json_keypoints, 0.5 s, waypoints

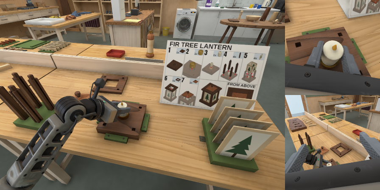R 354 -80 454, 63 77 -11, 77 -60 19, 110. L 477 122 76, 67 -48 -57, -58 -81 0, 37. Base. Camera 125 9 438, 77 8 -64, 10 -100 0
{"right": {"points": [278.9, -172.3, 466.6, 304.2, -40.6, 441.1, 404.6, -119.3, 466.1]}, "left": {"points": [396.4, 179.7, 144.3, 460.0, 99.2, 75.9, 493.2, 145.5, 76.0]}, "base": [0.0, 0.0, 0.000]}

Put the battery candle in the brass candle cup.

{"left": {"points": [396.9, 180.2, 132.7, 461.8, 101.7, 64.3, 491.8, 143.2, 64.3]}}
